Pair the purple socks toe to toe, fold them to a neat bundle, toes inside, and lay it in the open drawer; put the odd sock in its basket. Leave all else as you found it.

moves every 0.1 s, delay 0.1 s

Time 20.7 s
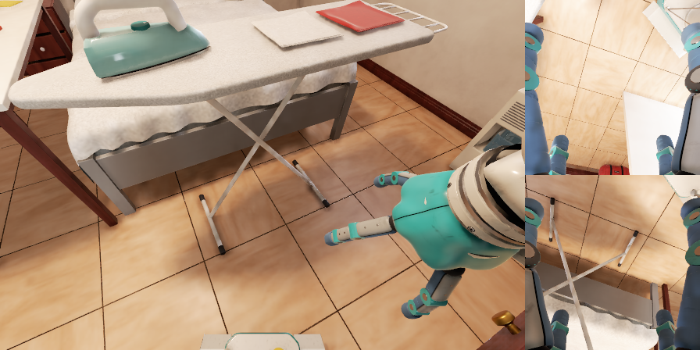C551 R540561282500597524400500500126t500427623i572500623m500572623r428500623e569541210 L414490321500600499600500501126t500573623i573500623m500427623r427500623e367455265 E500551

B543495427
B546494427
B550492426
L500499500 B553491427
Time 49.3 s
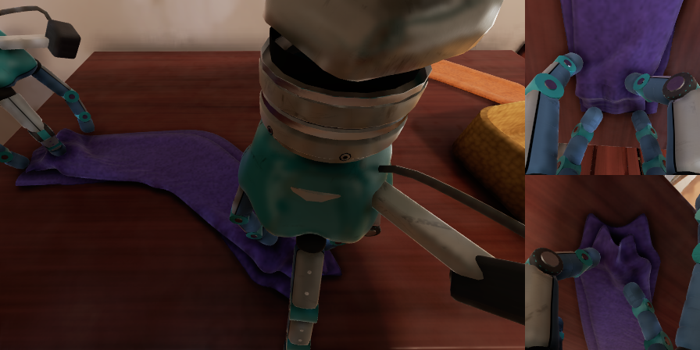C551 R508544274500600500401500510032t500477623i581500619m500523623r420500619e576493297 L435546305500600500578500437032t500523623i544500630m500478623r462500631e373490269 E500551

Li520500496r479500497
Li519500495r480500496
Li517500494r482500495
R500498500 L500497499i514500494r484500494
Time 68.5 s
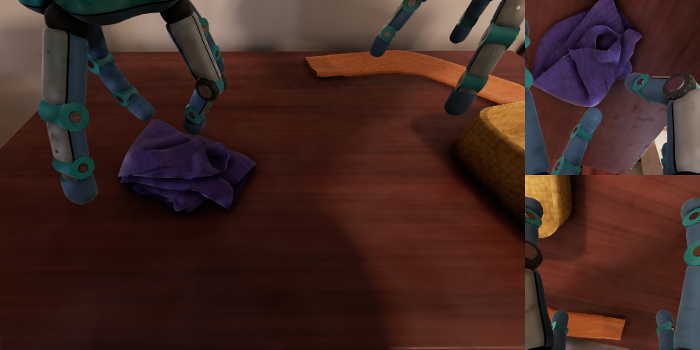C551 R544522308500600500411500546126t500427623i573500623m500572623r427500623e616471289 L478525292500600500592500462032t500523623i581500619m500477623r419500619e410484297 E500551

R448503493e453506523 L444490511
R447503493 L444490511
R447504493 L445490511
R447504493 L445489512
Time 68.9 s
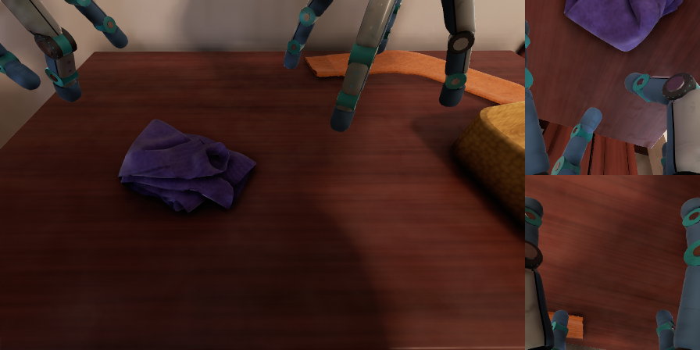C551 R521524306500600500411501546126t500427623i573500623m500572623r427500623e596475299 L454521297501600499592499462032t500523623i581500619m500477623r419500619e386478286 E500551

R448503493 L445489511
R447504494 L447490511
R448504494 L453491510
R450503494 L464492507501501501500
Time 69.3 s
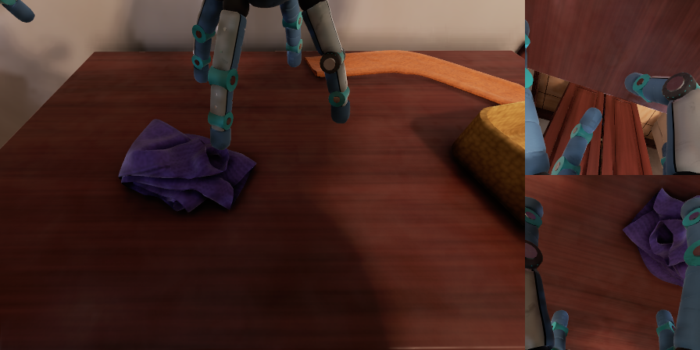C551 R498527303501600499411501546126t500427623i573500623m500572623r427500623e573477303 L430517302501600499593499462032t500523623i581500619m500477623r419500619e368469270 E500551

R453503494 L475494505
R463502495 L488497502
R475501496 L497498500
R488500498
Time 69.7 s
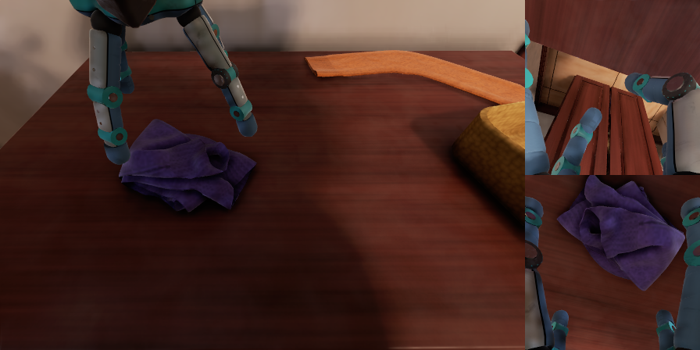C551 R480528301501600499411501546126t500427623i573500623m500572623r427500623e553477301 L421516304500600500592500461032t500523623i581500619m500477623r419500619e362464262 E500551

hold
R500499500
hold
Rt500493496i502500499m500506497r498500499
Rt500487492m500514493
Rm500514493
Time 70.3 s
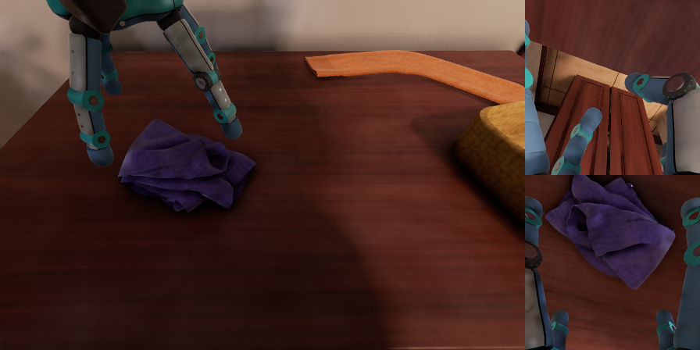C551 R478528301500600500411500546126t500425623i573500623m500573623r427500623e550477300 L421516304500600500592500461032t500523623i581500619m500477623r419500619e362464262 E500551

hold
hold
Rm500501499
hold
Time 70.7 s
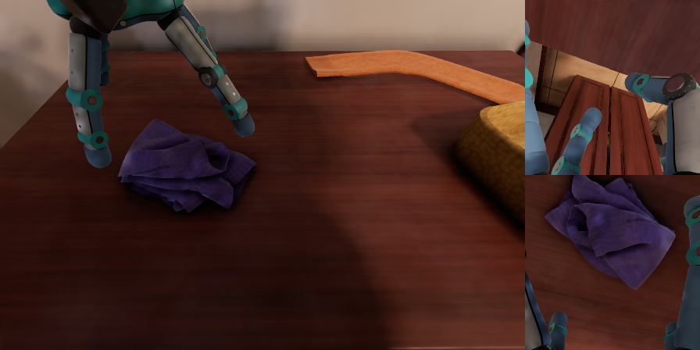C551 R478528301500600499411500546126t500414615i574500623m500587616r425500622e550477300 L421516304500600500592500461032t500523623i581500619m500477623r419500619e362464262 E500551

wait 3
R499508498
R499518497
R499525496
R498527497
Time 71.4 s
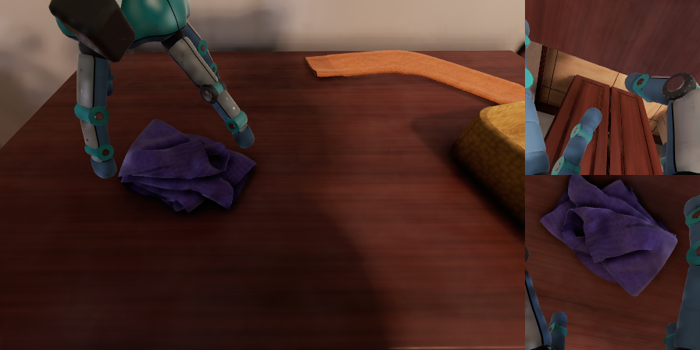C551 R477533300500600499411500546126t500414615i574500623m500587616r425500622e550480299 L421516304500600500592500461032t500523623i581500619m500477623r419500619e362464262 E500551

R499526497
R500523499
R500520499e499507497
R500517499
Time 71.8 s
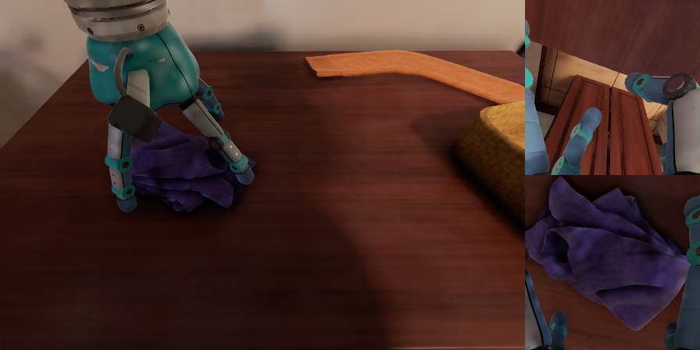C551 R477544299500600499411500546126t500414615i574500623m500587616r425500622e549486297 L421516304500600500592500461032t500523623i581500619m500477623r419500619e362464262 E500551

R500509499
hold
hold
Rt500499499i498500500m500495503r505500501
Rt500511506i491500502m500488506r511500503
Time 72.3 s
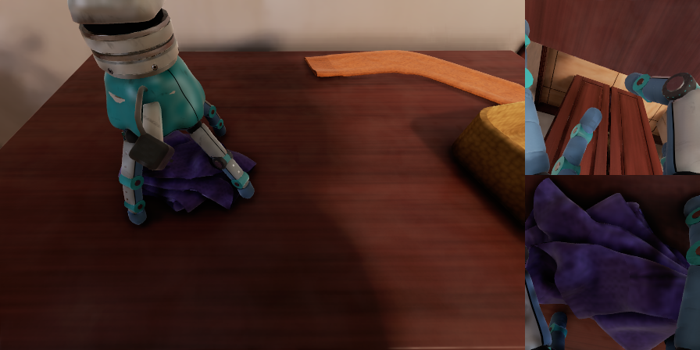C551 R477549299500600499411500546126t500414615i574500623m500587616r425500622e549487297 L421516304500600500592500461032t500523623i581500619m500477623r419500619e362464262 E500551

Rt500510506i480500506m500484508r520500506
Rt500522510i480500505m500481508r520500504
Rt500527509i480500503m500480506r520500503
Rt500523507i480500502m500480505r520500501
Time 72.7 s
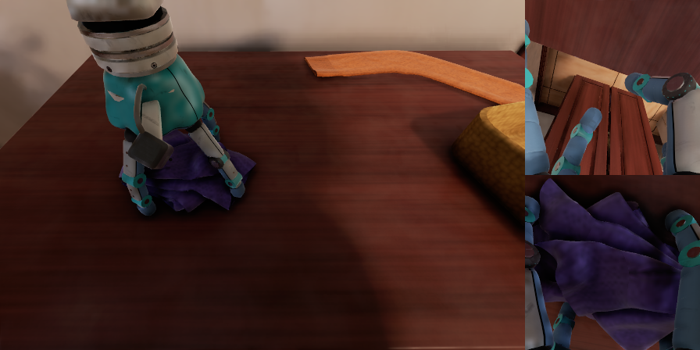C551 R477549299500600499411500546126t500430624i559500627m500569624r443500627e549487297 L421516304500600500592500461032t500523623i581500619m500477623r419500619e362464262 E500551

Rt500517503i480500501m500480503r520500500
Rt500513501i480500500m500481502r520500499
R500502500501500500500t500511500i480500499m500485500r519500497
Rt500512498i480500497m500484499r510500497
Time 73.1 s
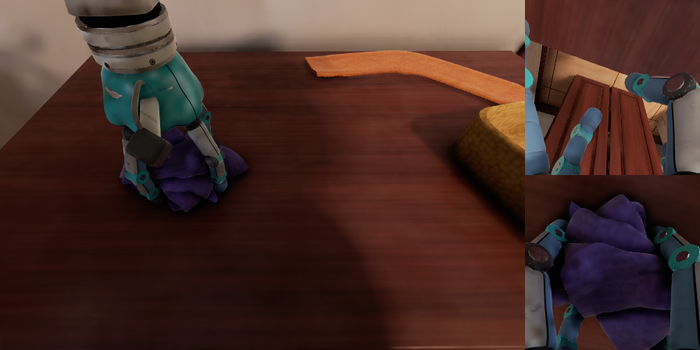C551 R477548299500600499411500546085t500451629i541500628m500549628r465500627e549487297 L421516304500600500592500461032t500523623i581500619m500477623r419500619e362464262 E500551

Rt500513497i484500497m500482498r503500497 L500499500
Rt500514496m500481497
Rt500511496m500481496
Rm500483496r499500499
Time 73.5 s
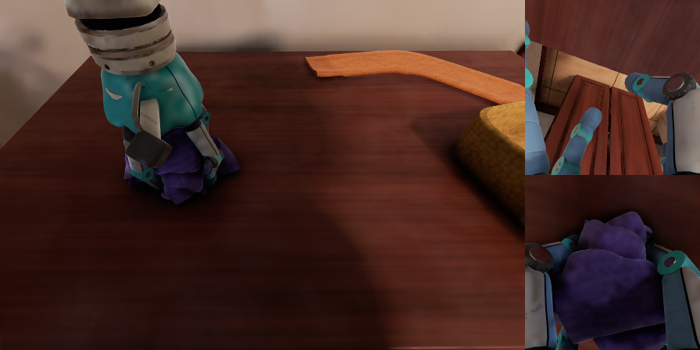C551 R476549299499600500411499546054t500465625i525500625m500533626r471500624e549487297 L421516304500600500592500461032t500523623i581500619m500477623r419500619e362464262 E500551

Rm500490496
Rm500499497
Rm500505499
Rm500506500
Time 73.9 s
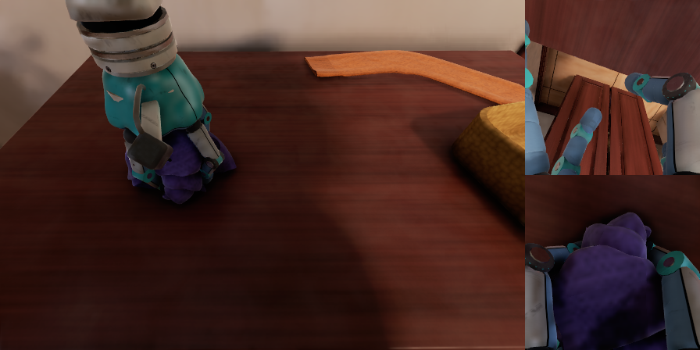C551 R477549299500600500411500546041t500469623i524500625m500524622r470500623e549487297 L421516304500600500592500461032t500523623i581500619m500477623r419500619e362464262 E500551

Rm500505501
hold
R501499500
R501490500
R501480499
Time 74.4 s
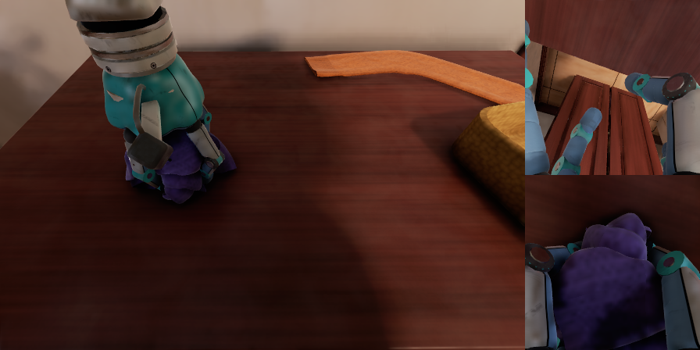C551 R477549299500600500411500546047t500469623i524500625m500530623r470500623e549487297 L421516304500600500592500461032t500523623i581500619m500477623r419500619e362464262 E500551

R505472497
R512469495
R526474490
R540483485
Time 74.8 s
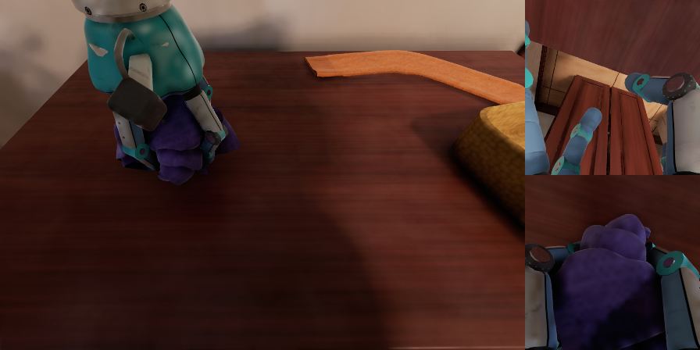C551 R479538298500600500411500546047t500470623i524500625m500530623r470500623e552482299 L421516304500600500592500461032t500523623i581500619m500477623r419500619e362464262 E500551

R548489482
R549491481
R549492481
R546493482
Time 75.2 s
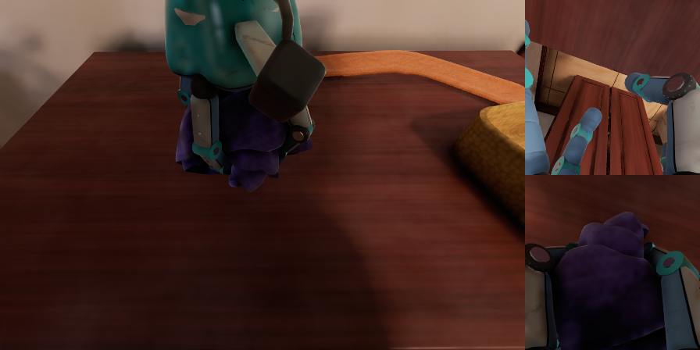C551 R499533291500600500411499546047t500470623i524500625m500530623r470500623e570482302 L421516304500600500592500461032t500523623i581500619m500477623r419500619e362464262 E500551

R536495486
R524496490
R512497495
R503498498
